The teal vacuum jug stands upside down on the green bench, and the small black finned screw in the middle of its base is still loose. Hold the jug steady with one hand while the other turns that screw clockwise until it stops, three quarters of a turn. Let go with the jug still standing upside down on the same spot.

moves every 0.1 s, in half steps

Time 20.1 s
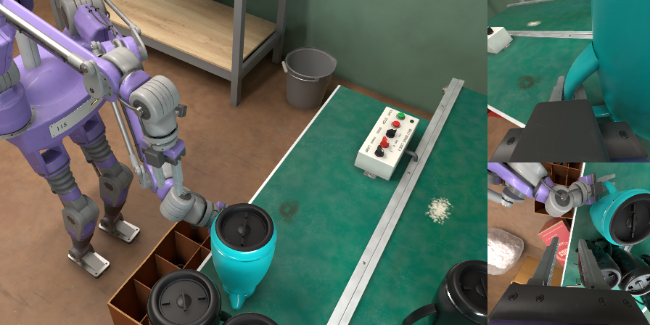C548 R472709420506600497589493454036e384634481 L528772434588547497490512401014e432690511

hold
hold
L500498500497500501500
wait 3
L499500502500500500522
hold
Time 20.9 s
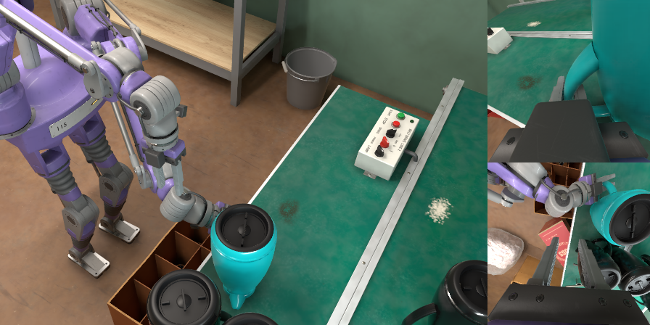C548 R472709420506600497589494454036e384634481 L528772434588547497490513401014e432691511

hold
hold
hold
hold
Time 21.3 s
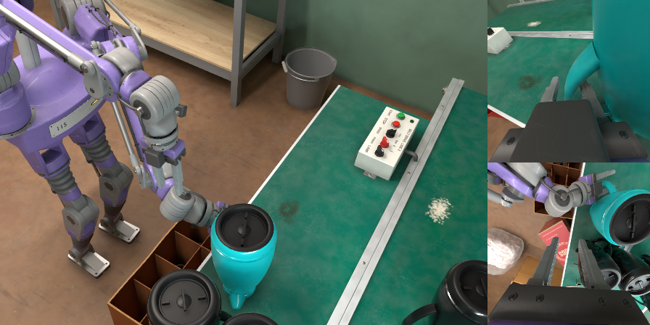C548 R472709420506600497589494454036e384634481 L528772434588547497490513401036e432690511

L496498499
L484492499498500499500
L464484501
L444474503
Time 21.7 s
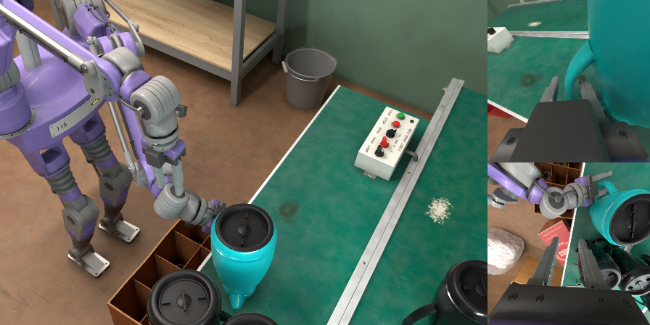C548 R472709420505600497589494454036e384634481 L523770434588547496490512401036e430687511

L430462502
L423456502
L421452503
L423450504
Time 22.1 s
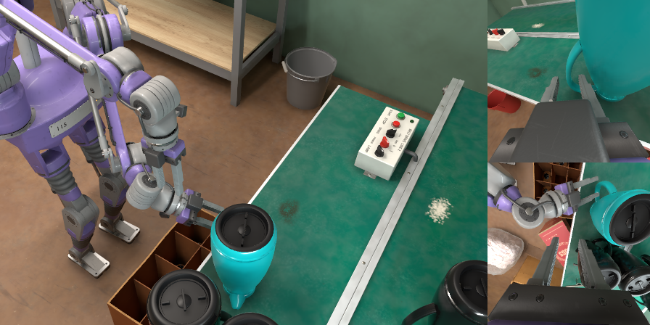C548 R472709420505600497589494454036e384634481 L506760434588547496489512401036e423674512

L429452504
L442462502
L460472501
L478486501
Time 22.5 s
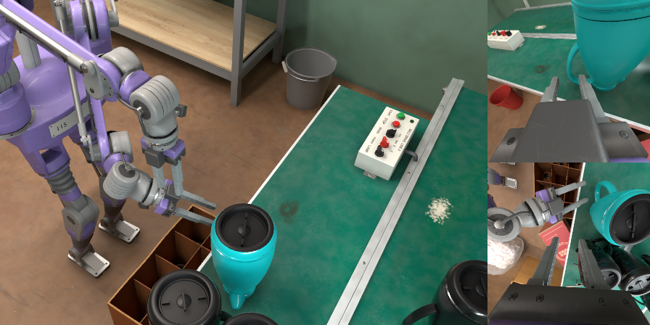C548 R472709420506600497589494454036e384634481 L495752435588547496490512401036e417665513

hold
hold
hold
hold
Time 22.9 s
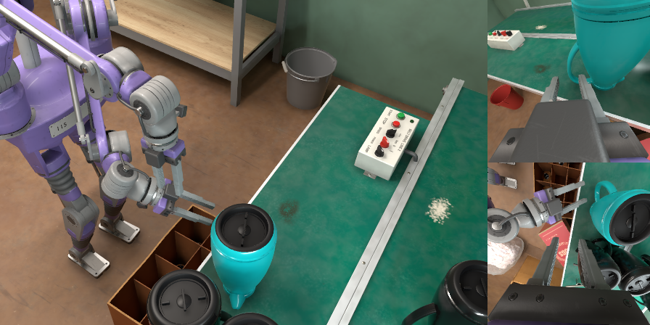C548 R472709420506600497589494454036e384634481 L495752435588547497490512401036e416665513

hold
hold
hold
hold
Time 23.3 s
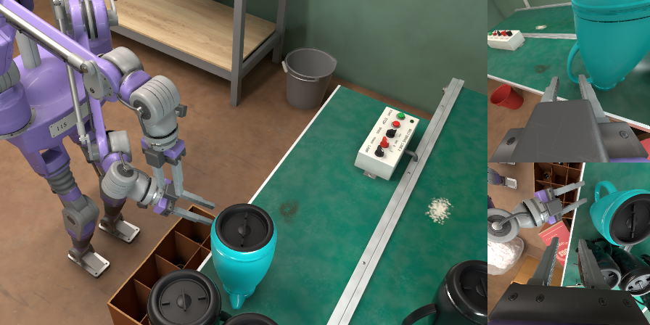C548 R472709420506600497589494454036e384634481 L495753435588547497490512401036e416665513

hold
hold
hold
hold
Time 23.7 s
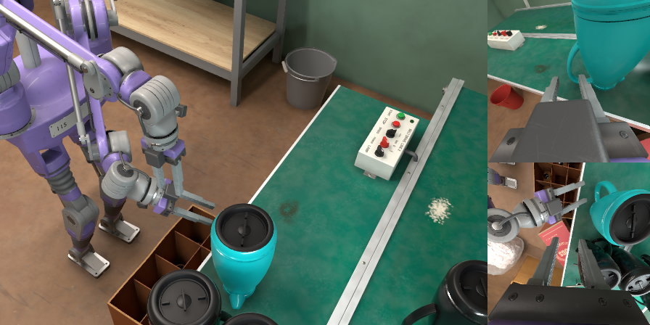C548 R472709420506600497589494454036e384634481 L495753435588547497490512401036e416665513

hold
hold
hold
hold
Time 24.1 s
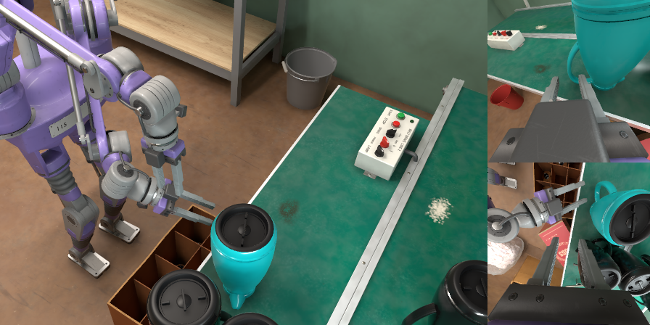C548 R472709420506600497589494454036e384634481 L495753435588547497490512401036e416665513

done
